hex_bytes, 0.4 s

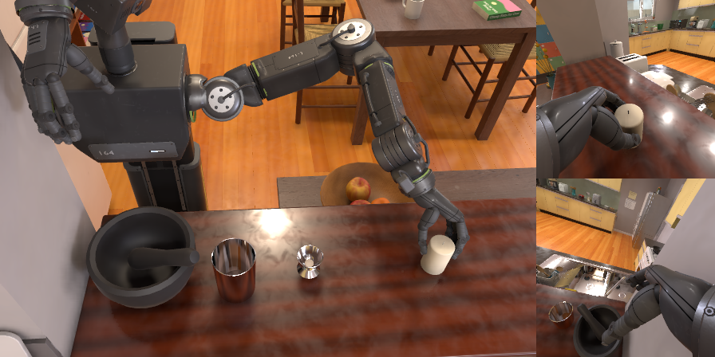R -230 386 467, 37 92 -10, -23 -1 -97, 81, tips 13 -10 103, 18 89 104, 3 90 105, -11 90 102, -24 88 86. L 311 704 459, -8 82 -57, -99 0 13, 37, tips 13 -15 105, 18 -65 105, 3 -65 105, -10 -59 102, -23 -60 92. Camera 1872, 0 74 67, 100 0 0

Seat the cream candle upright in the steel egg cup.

8008008008008008000008008008008008008008008008008008008008008008009338C769A800800800B7E800800800800800800800800800800800800800800800
